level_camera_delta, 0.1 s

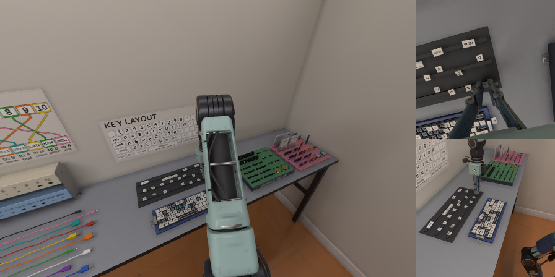R -11 679 640, 1 100 -1, 90 0 44, 15. Camera 716, 0 56 83, 100 0 0

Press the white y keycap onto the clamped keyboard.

R494483490500500500494
